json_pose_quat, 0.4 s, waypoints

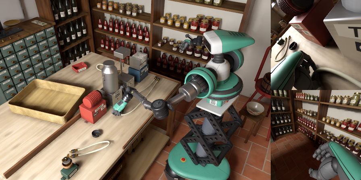R 509 -294 227, 48 25 -84, 63 -77 13, 31, tips 15 24 124, 21 70 126, 4 70 125, -12 70 122, -27 73 109. L 487 513 -3, 0 1 -100, -25 -97 -1, 0, tips 17 -35 106, 18 -56 109, 7 -45 62, -10 -43 56, -22 -42 51. Base. Camera -454 1322 1192, 54 -57 -61, -73 -69 0
{"right": {"position": [0.509, -0.294, 0.227], "rotation": [0.034, -0.897, -0.339, -0.281], "gripper": 0.031, "thumb": [0.015, 0.024, 0.124], "index": [0.021, 0.070, 0.126], "middle": [0.004, 0.070, 0.125], "ring": [-0.012, 0.070, 0.122], "little": [-0.027, 0.073, 0.109]}, "left": {"position": [0.487, 0.513, -0.003], "rotation": [0.004, -0.992, 0.124, 0.000], "gripper": 0.000, "thumb": [0.017, -0.035, 0.106], "index": [0.018, -0.056, 0.109], "middle": [0.007, -0.045, 0.062], "ring": [-0.010, -0.043, 0.056], "little": [-0.022, -0.042, 0.051]}, "base": [0.000, 0.000, 0.000]}

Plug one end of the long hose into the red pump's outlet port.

{"right": {"position": [0.509, -0.294, 0.228], "thumb": [0.015, 0.023, 0.124]}, "left": {"position": [0.487, 0.513, 0.017], "rotation": [0.001, -0.992, 0.125, 0.004], "thumb": [0.020, -0.051, 0.097], "index": [0.023, -0.038, 0.097]}}
